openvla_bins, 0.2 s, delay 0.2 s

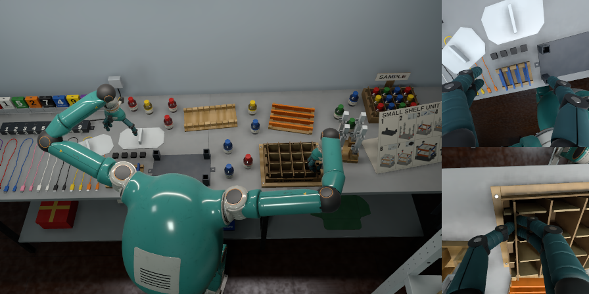R 428 92 1719, -3 57 82, -100 -1 -2, 0, tips 0 -9 145, 12 8 146, -12 8 147. L -433 -76 1679, 4 57 82, 95 23 -21, 111, tips 0 65 146, 12 -63 147, -12 -63 147. Base. Camera 1551, -5 -57 -82

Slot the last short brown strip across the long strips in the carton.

128 128 128 128 128 128 11 128 127 128 128 128 128 128 129 128 119 109 157 129 135 138 174 128 125 128 128 133 128 128 133 128 128 128 128
